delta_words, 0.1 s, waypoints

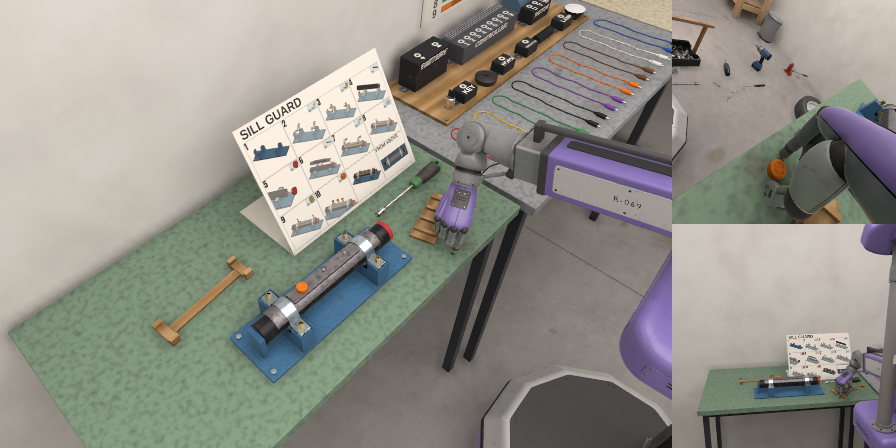R 248 914 743, 0 100 0, -38 0 -93, 14, tips 15 24 122, 15 71 123, 6 36 87, -8 31 79, -18 32 70. Base. Camera 929, -2 75 66, 100 2 0

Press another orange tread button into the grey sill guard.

R right 0 tipaway 0 close 7t500505500i501492499m500500500r500500500l500500501 B500500500
